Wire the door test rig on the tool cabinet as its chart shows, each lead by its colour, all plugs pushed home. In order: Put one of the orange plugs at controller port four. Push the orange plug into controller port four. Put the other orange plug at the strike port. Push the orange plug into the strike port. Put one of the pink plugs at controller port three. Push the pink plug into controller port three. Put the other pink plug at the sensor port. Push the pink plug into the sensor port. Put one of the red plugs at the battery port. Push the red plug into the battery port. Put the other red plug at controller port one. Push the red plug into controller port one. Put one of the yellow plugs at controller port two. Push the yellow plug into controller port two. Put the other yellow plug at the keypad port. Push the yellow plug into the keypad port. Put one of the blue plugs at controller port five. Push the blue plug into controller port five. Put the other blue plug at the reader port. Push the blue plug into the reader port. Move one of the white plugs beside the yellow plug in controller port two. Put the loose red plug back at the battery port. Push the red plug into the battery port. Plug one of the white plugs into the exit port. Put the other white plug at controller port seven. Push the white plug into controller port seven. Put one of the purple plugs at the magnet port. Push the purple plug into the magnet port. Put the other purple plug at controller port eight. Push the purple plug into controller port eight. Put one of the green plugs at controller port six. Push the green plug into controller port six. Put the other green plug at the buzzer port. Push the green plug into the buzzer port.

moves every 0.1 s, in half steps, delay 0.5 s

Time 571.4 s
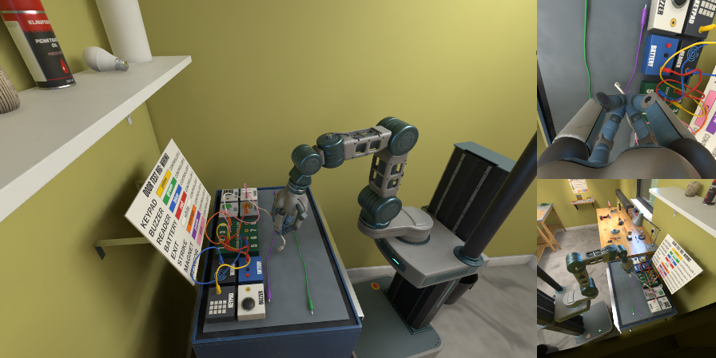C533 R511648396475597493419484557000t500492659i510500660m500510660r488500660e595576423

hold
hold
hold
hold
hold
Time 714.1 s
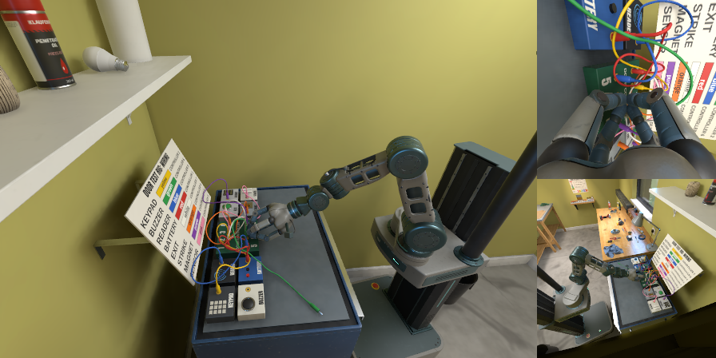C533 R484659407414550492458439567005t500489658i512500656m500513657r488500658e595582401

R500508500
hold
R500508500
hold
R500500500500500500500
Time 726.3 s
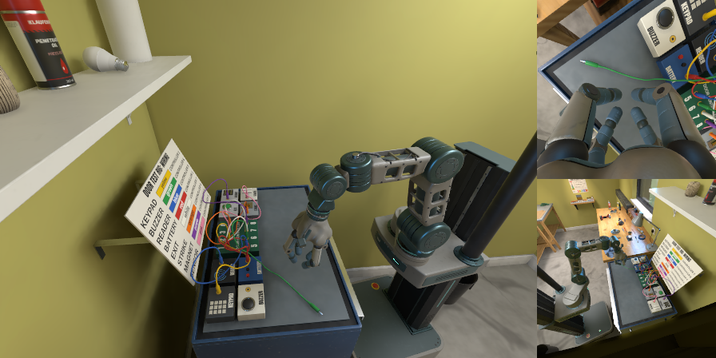C533 R526648366484599494473502596029t500476658i524500658m500524658r476500658e606578388

hold
hold
hold
hold
hold
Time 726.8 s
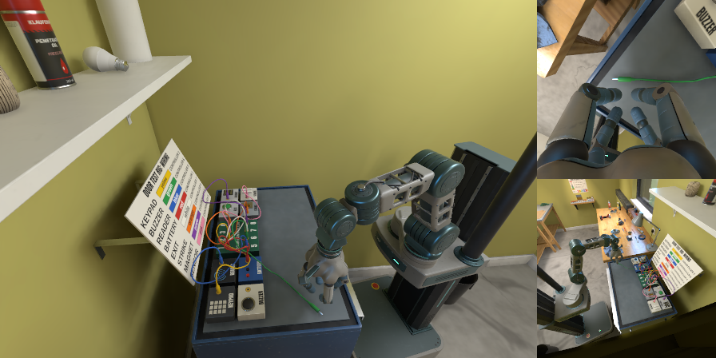C533 R536659351499600499498501600029t500476658i524500658m500524658r476500658e602582380

hold
R500498500
hold
R500498500
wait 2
R494510493t500502500i498500500m500498500r501500500
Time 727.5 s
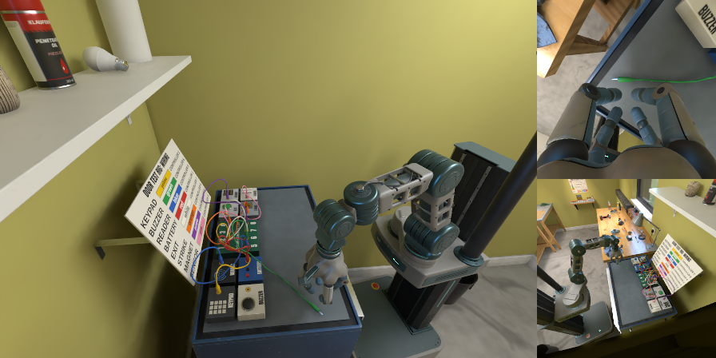C533 R536659351500600499498501600029t500476658i524500658m500524658r476500658e602582380

R489524484500502500500t500503499i495500498m500496498r504500498
R483536478t500501500i499500500m500499500r501500500
R481542476502502499500i499500500
R485538483
R491530490
R497518497
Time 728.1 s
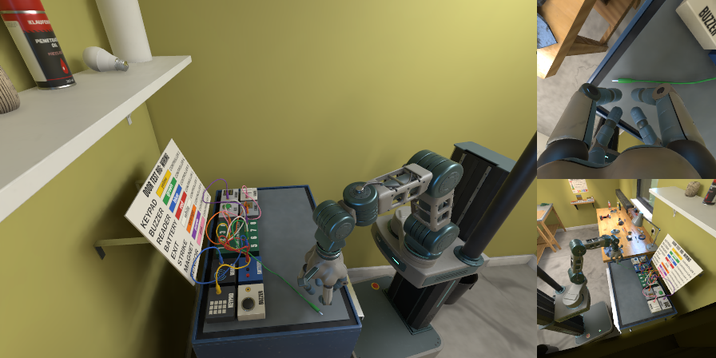C533 R536660350500600499498501600027t500477658i523500658m500523657r477500657e601582380

R500512500m500499500
R500508500
hold
hold
hold
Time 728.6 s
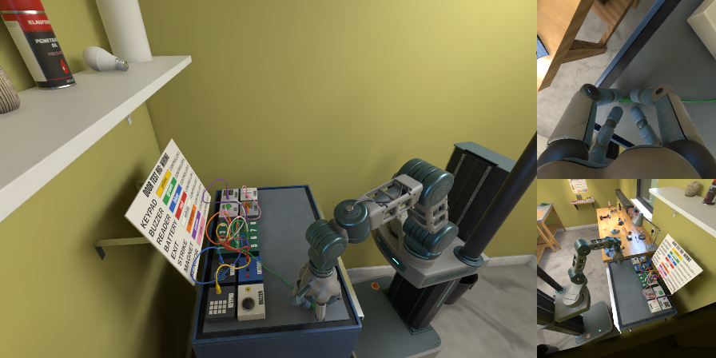C533 R532670346500600500500500600026t500478658i522500657m500523657r478500657e595586376

R501498502t500505500i495500500m500495500r505500500
R502498501
Rt500506500i495500500m500495500r505500500
Rt500506500i495500500m500495500r505500500
Rt500505500i495500500m500495500r505500500
Rt500501500i497500500m500498500r503500500
Rt500505497i492500496m500492496r508500496
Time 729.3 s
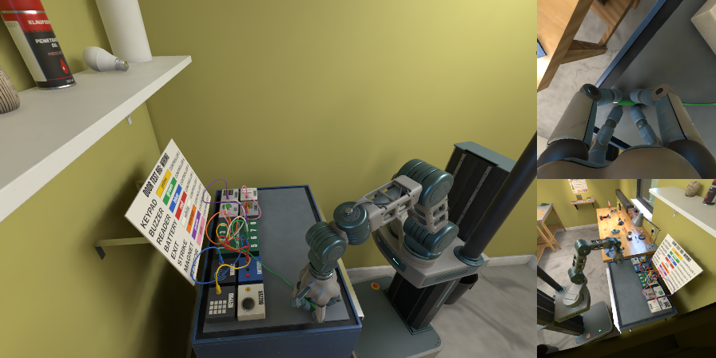C533 R532671346500600500499500600024t500478658i521500658m500521657r478500658e595586376

hold
Rt500507497i491500496m500491496r509500496
Ri492500496
R500500500t500506498i491500496m500491496r509500496
Rt500507497i490500495m500490495r510500495
